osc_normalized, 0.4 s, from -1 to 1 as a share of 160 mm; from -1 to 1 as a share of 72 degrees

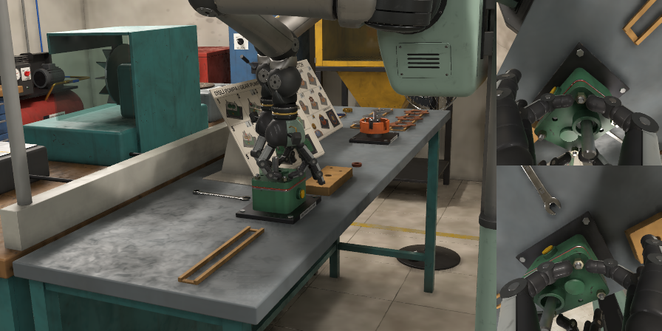R 461 -106 94, 1 -1 -100, -45 -89 0, 14, tips 0 -17 129, 23 85 142, 0 15 130, -23 87 140. L 389 -8 92, 1 1 -100, 81 59 1, 14, tips 0 18 129, 23 -81 144, 0 -15 130, -23 -81 144. Base. Camera -187 1353 511, 43 -87 -25, -90 -43 -4

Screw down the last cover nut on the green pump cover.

[0.000, 0.001, 0.001, 0.001, 0.001, 0.295, 0.89, 0.000, 0.029, -0.010, 0.000, 0.057, -0.043, 0.000, -0.037, -0.015, 0.000, 0.048, -0.038, 0.007, -0.005, 0.003, -0.002, 0.003, 0.295, 0.88, 0.000, -0.026, -0.010, 0.000, -0.084, -0.057, 0.000, 0.029, -0.012, 0.000, -0.087, -0.062, 0.000, 0.000, 0.000]
